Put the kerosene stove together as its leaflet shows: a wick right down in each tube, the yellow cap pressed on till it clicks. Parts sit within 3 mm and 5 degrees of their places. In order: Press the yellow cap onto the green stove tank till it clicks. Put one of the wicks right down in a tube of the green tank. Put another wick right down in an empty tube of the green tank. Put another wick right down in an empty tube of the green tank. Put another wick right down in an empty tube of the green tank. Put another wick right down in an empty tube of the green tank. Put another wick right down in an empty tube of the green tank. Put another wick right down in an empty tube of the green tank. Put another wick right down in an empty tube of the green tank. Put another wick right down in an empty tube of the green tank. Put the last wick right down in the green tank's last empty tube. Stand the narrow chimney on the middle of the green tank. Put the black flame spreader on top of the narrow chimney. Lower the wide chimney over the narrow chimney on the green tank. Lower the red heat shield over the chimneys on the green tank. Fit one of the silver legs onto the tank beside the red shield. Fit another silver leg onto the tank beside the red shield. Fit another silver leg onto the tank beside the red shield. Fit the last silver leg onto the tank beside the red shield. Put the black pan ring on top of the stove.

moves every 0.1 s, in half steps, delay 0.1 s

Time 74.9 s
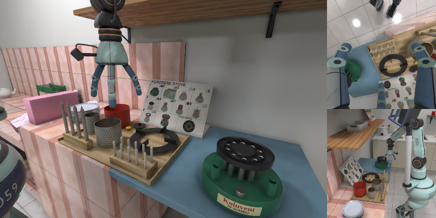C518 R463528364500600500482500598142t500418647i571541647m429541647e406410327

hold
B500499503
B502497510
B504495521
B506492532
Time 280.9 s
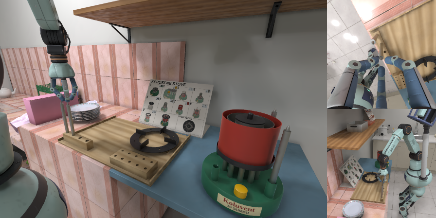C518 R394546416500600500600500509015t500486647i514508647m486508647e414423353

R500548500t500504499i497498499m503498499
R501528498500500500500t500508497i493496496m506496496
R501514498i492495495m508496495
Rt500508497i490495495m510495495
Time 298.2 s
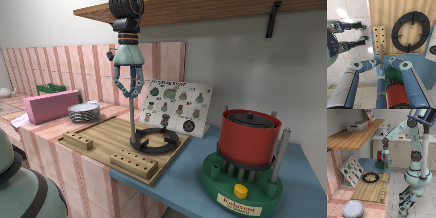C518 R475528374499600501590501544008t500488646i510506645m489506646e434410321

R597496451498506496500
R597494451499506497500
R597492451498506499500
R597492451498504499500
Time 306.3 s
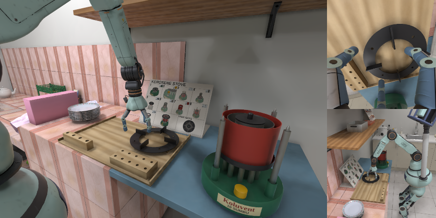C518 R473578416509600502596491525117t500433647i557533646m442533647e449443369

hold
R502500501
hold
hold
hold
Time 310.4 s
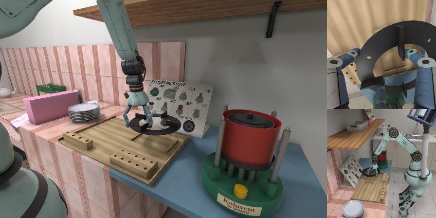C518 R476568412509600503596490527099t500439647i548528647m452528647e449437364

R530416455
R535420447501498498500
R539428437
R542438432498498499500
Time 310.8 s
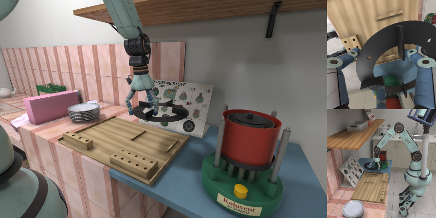C518 R482550402509600504595490529099t500439647i548528647m452528647e448425349

R547446428498498499500m534478492
R551450423498498499500
R552452422499498497500
R552454422499498497500
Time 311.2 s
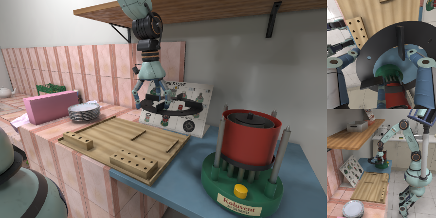C518 R493539385508600504595491530099t500439647i548528647m451528647e446417336

R551456426499498497500
R548462431
R546474444498498496500
R548484453
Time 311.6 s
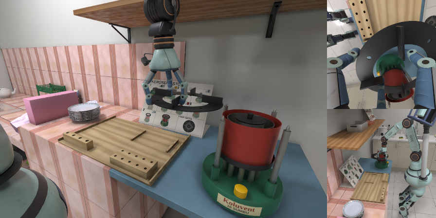C518 R504530370508600504594491532099t500439647i547528647m451528647e445413326

R559492448
R570494434498498499500
R575494427
R573496429499498497500
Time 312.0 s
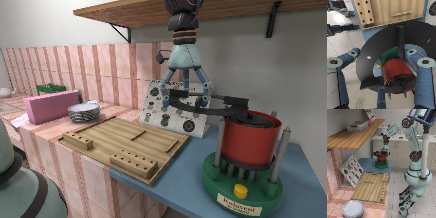C518 R518529357508600503594492533099t500439647i548528647m451528647e449414323

R568496433
R561496440
R542496458
R524500475
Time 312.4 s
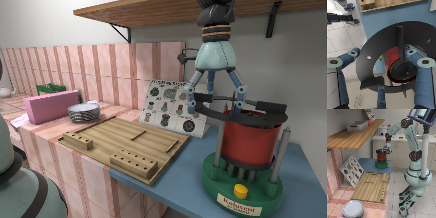C518 R532528343508600504594492534099t500439647i547528647m451528647e457416321

R511502491i466477491m535480491
R504502498
R500502500
R497500501501498496500
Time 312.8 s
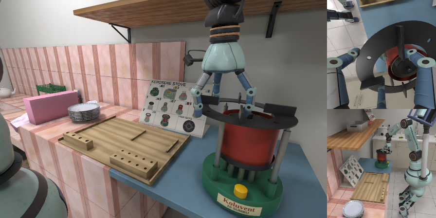C518 R534529341508600503594491534099t500439647i548528647m452528647e459417321

hold
R500496500
hold
hold
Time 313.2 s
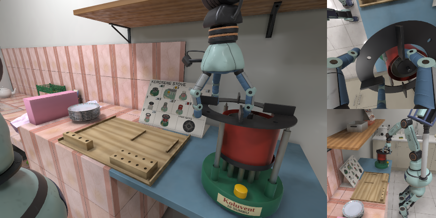C518 R534529341509600503593490535099t500439647i548528647m452528647e459417321

hold
R509498504502502497500
R523498508503502495500
R537500513
R545500515502500497500i465478491m534478491
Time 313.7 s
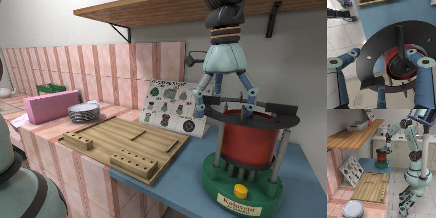C518 R537530342510599504594489534099t500439647i548528647m452528647e460418321

R540504512
R528504509
R516506505
R506508502
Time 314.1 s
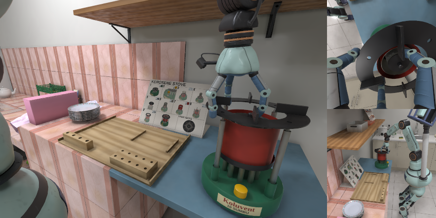C518 R545531344510599505593489534099t500439647i548528647m452528647e467421323

R502510501
R500512500
R500512500
R500512500
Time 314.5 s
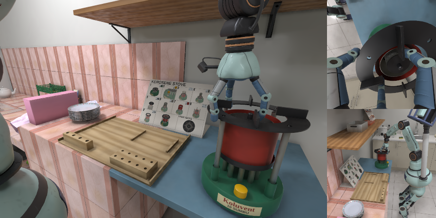C518 R546534345511599505593488534099t500439647i548528647m452528647e469423323

R498508499
R498504499
hold
hold
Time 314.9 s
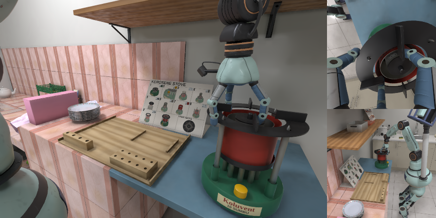C518 R546536345511599505593488534099t500439647i548528647m452528647e469423324

R500502500500500500500t500515500i482489498m518489498
Rt500501500i500500501m500500501
Rt500498500i502501500m498501500
Rt500496500i503502500m497502500
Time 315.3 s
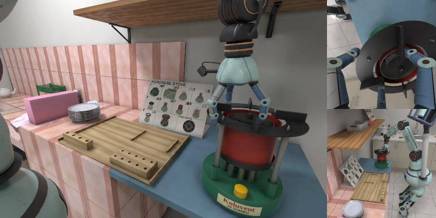C518 R546536345511599505593488534102t500438646i549529647m450529647e470423324

Rt500494500i506503500m494503500
Rt500497500i506503500
Rt500501500
hold
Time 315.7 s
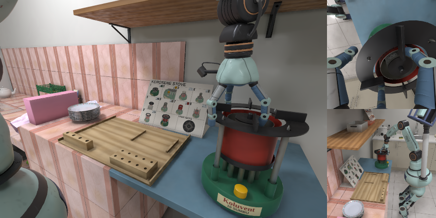C518 R546536345511599505593488534114t500433646i556532647m445532647e470423324

R500498500
Rt500501500
R500490500
R500476500
R498462499
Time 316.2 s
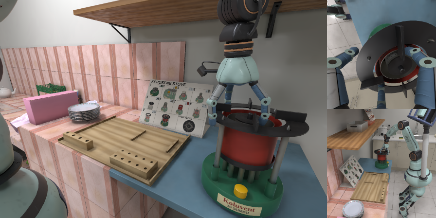C518 R546535345511599505593488534113t500435646i556532647m444532647e469423324

R498454496
R491450485
R476454467
R459464449
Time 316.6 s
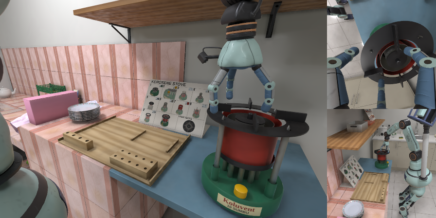C518 R545526343511599505593488534113t500435646i556532647m444532647e464420321

R444476432
R434488423
R430498420
R431500423
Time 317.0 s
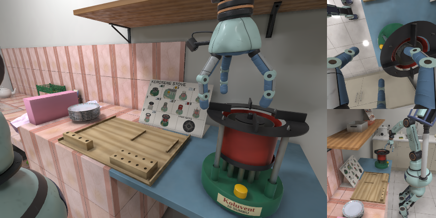C518 R533520329512599505593487534113t500435646i556532647m444532647e452413315

R436496427
R448494437
R465496455
R481498478
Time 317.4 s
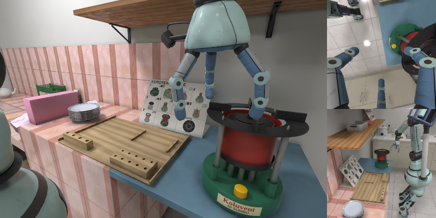C518 R520519313512599506593487534113t500435646i556532647m444532647e439409311

hold
R498500499
hold
hold
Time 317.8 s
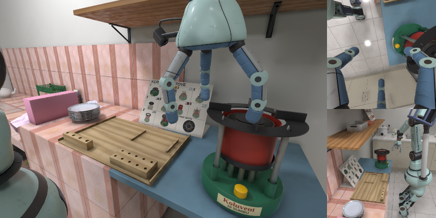C518 R517519310511599505593488534113t500435646i556532647m444532647e437409311

hold
hold
hold
hold
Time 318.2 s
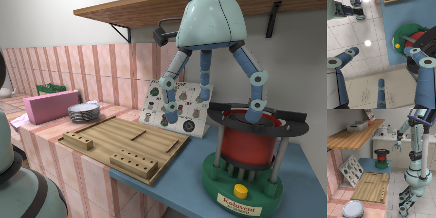C518 R517519310511599505593488534113t500435646i556532647m444532647e437409311

hold
hold
hold
hold
